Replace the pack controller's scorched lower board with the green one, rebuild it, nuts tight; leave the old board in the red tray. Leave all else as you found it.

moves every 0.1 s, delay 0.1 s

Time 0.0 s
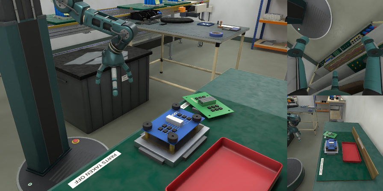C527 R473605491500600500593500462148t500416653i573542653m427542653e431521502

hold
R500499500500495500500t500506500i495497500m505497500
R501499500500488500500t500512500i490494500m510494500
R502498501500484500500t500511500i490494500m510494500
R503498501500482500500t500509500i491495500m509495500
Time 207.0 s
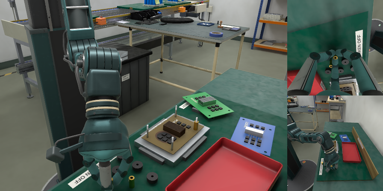C527 R486594344500600500489500599006t500492652i509505651m487508652e461551422

R500502500i491496495m512495493
R500505500i491496495m512495494
R500505500i491496495m512495494
R500504500t500505498i493497497m509496496
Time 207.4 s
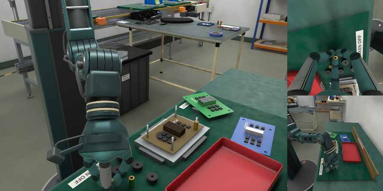C527 R486595344500600500489500599006t500492652i509505652m487508652e461551422

Rt500502499i498499499m503499499
R500502501t500499500i501500500m499500500
Rt500500499
Rt500500499
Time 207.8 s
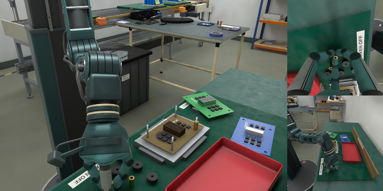C527 R486596344500600500489500599008t500491652i509505652m486508652e461551422

R500500500t500499500i501501500m499500500
Rt500495500i504502500m496502500
Rt500490501i508504500m494504500
Ri506504500m495503500
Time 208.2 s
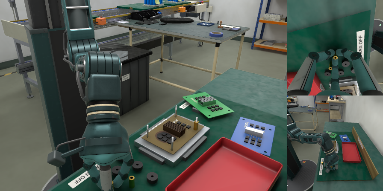C527 R486596344500600500489500599010t500489652i510506652m485509652e461551422

Rt500495500m499501500
Rt500499500m502499500
Rm503498500
hold
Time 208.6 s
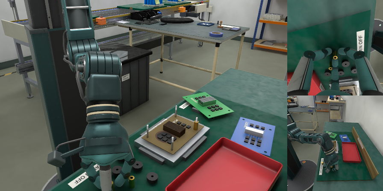C527 R486596344500600500489500599024t500480652i517510652m481511652e461551422

hold
hold
R500491500
R500481500
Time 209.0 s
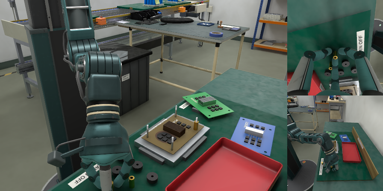C527 R486596344500600500489500599022t500481652i517510652m483510652e461551422

R500474500
R501472501
R507472506
R516476514
